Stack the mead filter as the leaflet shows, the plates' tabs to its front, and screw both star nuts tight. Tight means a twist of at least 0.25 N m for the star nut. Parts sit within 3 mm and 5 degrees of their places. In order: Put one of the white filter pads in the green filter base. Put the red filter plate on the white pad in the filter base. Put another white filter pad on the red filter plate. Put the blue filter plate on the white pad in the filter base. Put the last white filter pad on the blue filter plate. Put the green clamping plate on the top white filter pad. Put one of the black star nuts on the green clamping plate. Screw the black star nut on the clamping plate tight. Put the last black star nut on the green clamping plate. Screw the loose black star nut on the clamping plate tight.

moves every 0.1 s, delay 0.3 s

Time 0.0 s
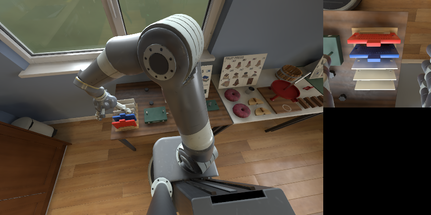C559 R427651328500600500400500490152t500408676i530590678m500590678r470590678e506531297

hold
B500500497
B500500491
B500500482
B500500472
R501500501 B500500463
B500500455
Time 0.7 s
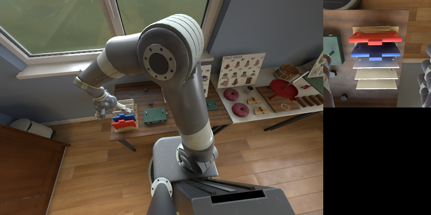C559 R427651328500600500400500490152t500408676i530590678m500590678r470590678e506531297

B500500448
B500500442
R501500501 B500500436
B500500431
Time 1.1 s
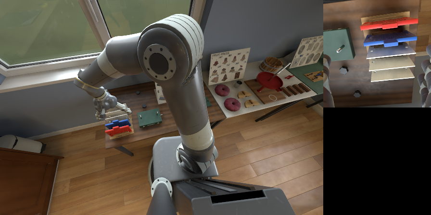C559 R428651328500600500400500490152t500408676i530590678m500590678r470590678e505531296

B500500426
B500500423
B500500421
B500500421
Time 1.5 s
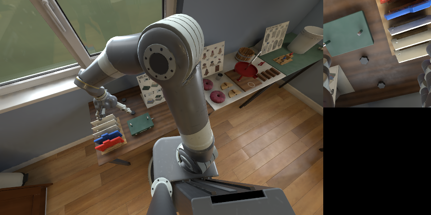C559 R428651328500600500400500490152t500408676i530590678m500590678r470590678e505531296

B500500422
B500500422
B500500424
B500500428
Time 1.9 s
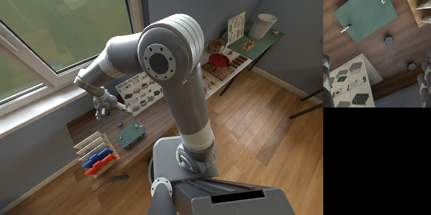C559 R428651328500600500400500490152t500408676i530590678m500590678r470590678e505531296

B500500434
B500500439
B500500444
B500500451
